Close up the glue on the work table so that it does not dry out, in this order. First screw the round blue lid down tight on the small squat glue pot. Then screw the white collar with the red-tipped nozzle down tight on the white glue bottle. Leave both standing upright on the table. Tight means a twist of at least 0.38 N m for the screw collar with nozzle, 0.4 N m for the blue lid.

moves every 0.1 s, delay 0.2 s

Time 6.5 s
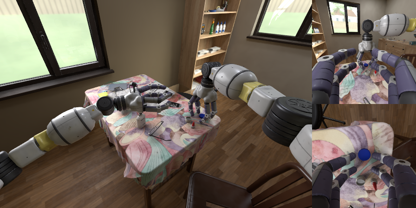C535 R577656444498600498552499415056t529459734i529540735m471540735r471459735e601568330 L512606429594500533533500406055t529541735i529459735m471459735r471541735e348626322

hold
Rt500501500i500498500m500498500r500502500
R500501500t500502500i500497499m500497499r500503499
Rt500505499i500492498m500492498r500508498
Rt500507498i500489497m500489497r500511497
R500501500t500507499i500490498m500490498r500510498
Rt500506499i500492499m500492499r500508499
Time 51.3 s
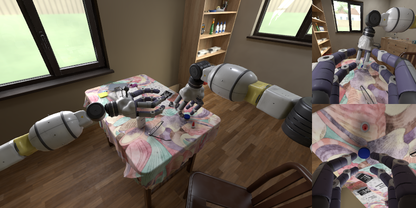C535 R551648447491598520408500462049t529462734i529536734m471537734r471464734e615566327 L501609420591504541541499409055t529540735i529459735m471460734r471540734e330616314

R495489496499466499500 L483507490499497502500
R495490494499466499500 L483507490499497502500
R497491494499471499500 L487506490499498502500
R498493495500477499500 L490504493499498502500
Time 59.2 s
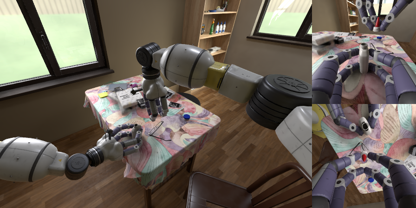C535 R495623406510599503460501592022t529477734i529525734m471509729r471490729e575550330 L470651396562521576577500436025t529525733i529474733m471475733r471525733e315578314

R472501497501490501500
R484506499501493501500
R493506500501496501500 L500500500
R498502500
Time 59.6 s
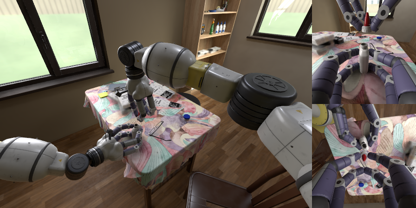C535 R480622404510599505444502583022t529477734i529525734m471509729r471490729e564550328 L470651397562521576577500436025t529525733i529474733m471475733r471525733e316578314

hold
hold
hold
hold
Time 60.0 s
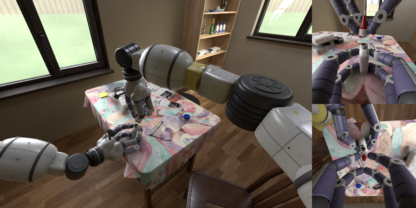C535 R479623404509599506442501581022t529477734i529525734m471509729r471490729e565550328 L470651397562521575577500436025t529525733i529474733m471475733r471525733e315578314

R499502499
R498504498
R497505497
R497504496
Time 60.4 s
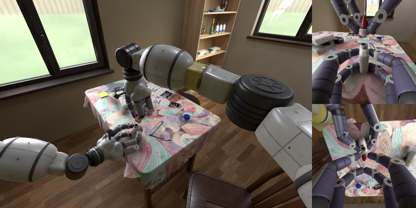C535 R479624404509599506442500581022t529477734i529525734m471509729r471490729e565550329 L470651397562521575577500436025t529525733i529474733m471475733r471525733e315578314

R498504497
R498504497
R498504497
R497504497
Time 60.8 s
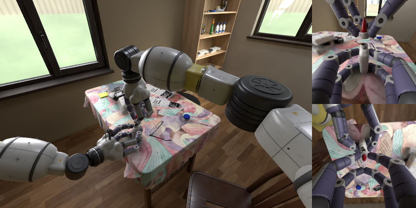C535 R477626403509599506442500581022t529477734i529525734m471509729r471490729e565551329 L470651397562521575577500436025t529525733i529474733m471475733r471525733e315578314

R498505498i500459481r500525487
R498505498
R499505499
R499505500
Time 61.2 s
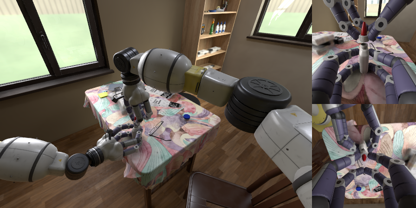C535 R476628402509599506442500581022t529477734i529525734m471509729r471490729e565552329 L470651397562521575577500436025t529525733i529474733m471475733r471525733e315578314

R500506500
R500506500
R500506500
R500500500
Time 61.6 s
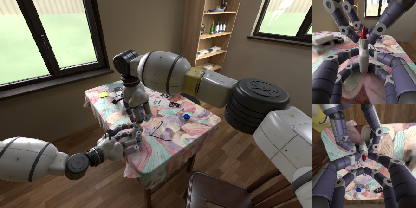C535 R476630401509599506442500581022t529477734i529525734m471509729r471490729e565554329 L470651397562521575577500436025t529525733i529474733m471475733r471525733e315578314

hold
hold
hold
hold
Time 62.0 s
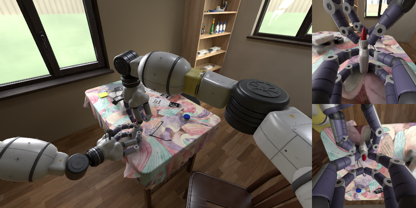C535 R476630401508599505442500581022t529477734i529525734m471509729r471490729e565553329 L470651397562521575577500436025t529525733i529474733m471475733r471525733e315578314

hold
hold
R501499500
R501498500
R501498501
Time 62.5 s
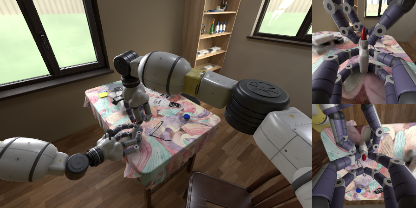C535 R476630401508599506442500581022t529477734i529525734m471509729r471490729e565553329 L470651397562521575577500436025t529525733i529474733m471475733r471525733e315578314

R501499500
R501501500
R500503500
R500504500
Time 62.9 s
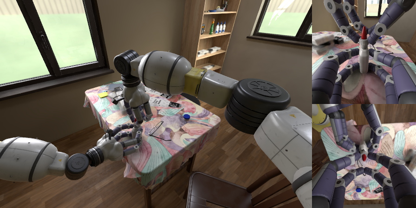C535 R477630401509599506442500581022t529477734i529525734m471509729r471490729e566553329 L470651397562521575577500436025t529525733i529474733m471475733r471525733e315578314

R500504500
R500504500
R500504500
R500505500
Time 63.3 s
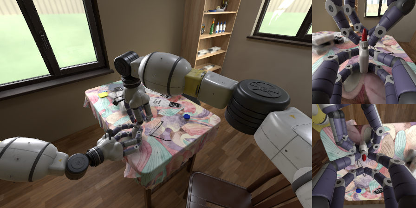C535 R477631402509599506442500581022t529477734i529525734m471509729r471490729e566554329 L470651397562521575577500436025t529525733i529474733m471475733r471525733e315578314

R500500500
hold
hold
hold
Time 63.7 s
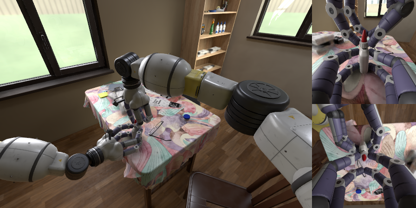C535 R477632402508599506442500581022t529477734i529525734m471509729r471490729e566554329 L470651397562521575577500436025t529525733i529474733m471475733r471525733e315578314

hold
hold
R502501498500511500500
R503501496500523500500
R502501494500535500500
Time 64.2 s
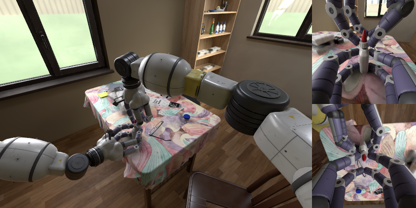C535 R477632401509599506443500582022t529477734i529525734m471509729r471490729e566554329 L470651397562521575577500436025t529525733i529474733m471475733r471525733e315578314

R502502492500543500500
R501501491500546499500
R500501491500547499500
R497502492500547500500
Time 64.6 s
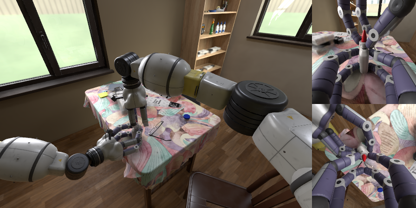C535 R478632398510599499504500600022t529477734i529525734m471509729r471490729e564555329 L470651397562521575577500436025t529525733i529474734m471475733r471525733e315578314

R496502492500547500500
R495501493500547500500
R493501494499547500500
R492502496499548500500
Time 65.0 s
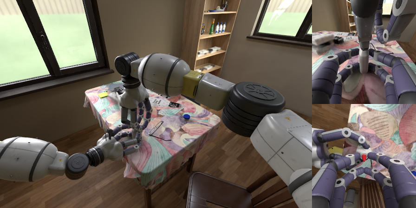C535 R476632394508599493568500574022t529477734i529524734m471509729r471490729e564556329 L470651397562521575577500436025t529525733i529474734m471475733r471525733e315578314

R492502497500548500500
R491502499500547500500
R492502500500546500500
R492501503500547500500
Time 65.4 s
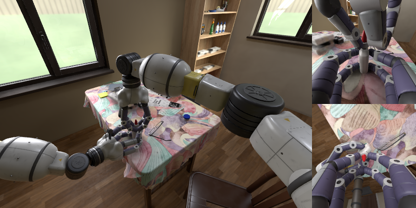C535 R472632392502599490598500519022t529477734i529524733m471509729r471490729e564557329 L470651397562521575577500436025t529525733i529474734m471475733r471525733e316578314

R492501504500547501500
R493502506500547501500
R494501507500547501500e507505502
R495501508500547501500
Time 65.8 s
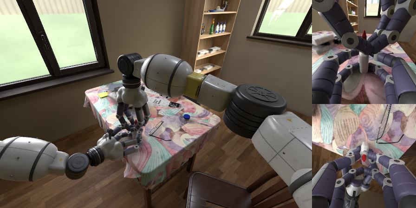C535 R468632393494599492582500443022t529477734i529525733m471509729r471490729e567557329 L470651397562521575577500436025t529525733i529474734m471475733r471525733e315578314

R496502509500547501500
R498501510500546501500
R499501510500545501500
R501502509500542501500
